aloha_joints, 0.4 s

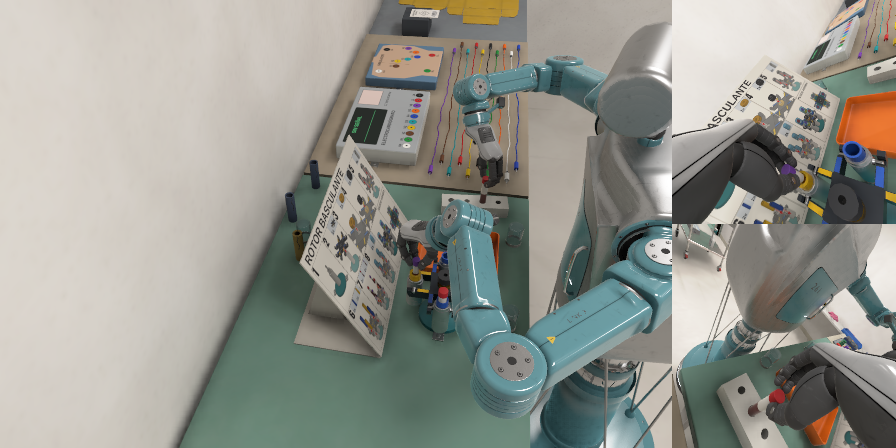R joints 52 69 -44 119 115 -87 -73, 333 -257 112, -2 3 -100, -46 89 4, 24, tips 15 28 124, 24 67 125, 6 67 125. L joints 92 50 -80 130 59 -69 50, 459 113 165, 4 -2 -100, -84 54 -5, 7, tips 16 -34 124, 24 -56 125, 7 -56 125. Torso joints 270. Base. Camera 376 916 1020, 22 -70 -68, -97 -25 -6
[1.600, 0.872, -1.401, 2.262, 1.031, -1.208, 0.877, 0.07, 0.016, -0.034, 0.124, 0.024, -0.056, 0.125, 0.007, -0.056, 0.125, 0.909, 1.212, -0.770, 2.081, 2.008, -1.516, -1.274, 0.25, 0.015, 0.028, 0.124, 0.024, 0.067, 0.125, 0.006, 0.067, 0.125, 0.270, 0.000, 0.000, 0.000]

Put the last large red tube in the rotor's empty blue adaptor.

[1.568, 0.872, -1.415, 2.262, 0.984, -1.198, 0.893, 0.00, 0.016, -0.035, 0.123, 0.024, -0.056, 0.125, 0.007, -0.056, 0.125, 0.895, 1.210, -0.776, 2.079, 1.995, -1.504, -1.284, 0.14, 0.015, 0.032, 0.124, 0.024, 0.060, 0.125, 0.006, 0.061, 0.125, 0.270, 0.000, 0.000, 0.000]
